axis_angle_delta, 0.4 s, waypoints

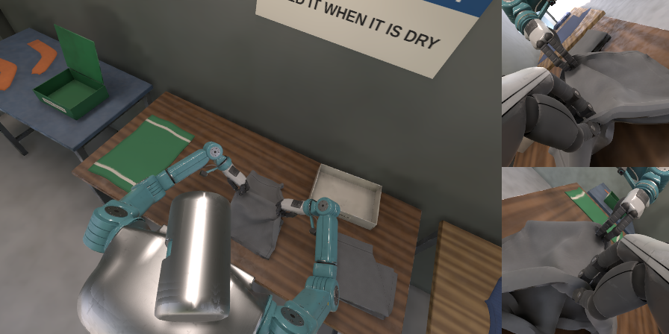R 485 -114 143, 0 17 -99, 0 99 17, 0, tips 17 46 121, 22 57 125, 4 54 124. L 489 97 144, 1 -17 -98, -1 98 -17, 0, tips 18 -44 122, 22 -58 126, 3 -58 126. Base. Camera -54 -141 1166, 54 20 -81, 47 -88 10

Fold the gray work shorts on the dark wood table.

right position: 0.0 0.0 4.2; rotation: 1.00 -0.01 -0.09 3.6; thumb: 0.3 2.7 -1.5; index: -0.3 -2.3 -1.2; middle: 0.1 -0.9 -0.5
left position: 0.0 0.0 4.2; rotation: -1.00 -0.02 0.05 3.0; thumb: 0.3 -3.0 -1.7; index: -0.3 2.7 -1.3; middle: 0.1 1.4 -0.7
base: 0.0 0.0 0.0
